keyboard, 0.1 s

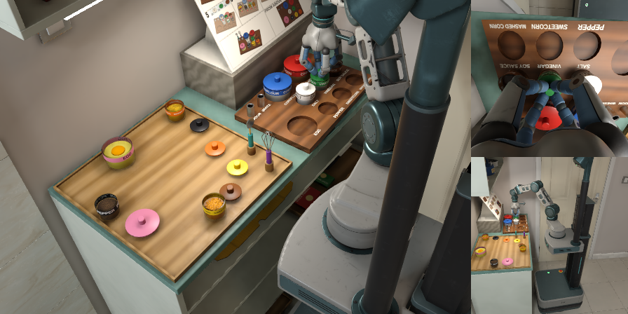R 183 940 1259, 0 100 0, -99 0 -13, 12, tips 0 -16 156, 16 0 156, 0 15 156, -15 0 156. Base. Camera 1838, -5 72 70, 100 7 0

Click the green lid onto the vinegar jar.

> r2 z4 thumb 0 -2 0 index 2 0 0 middle 0 3 0 ring -3 0 0
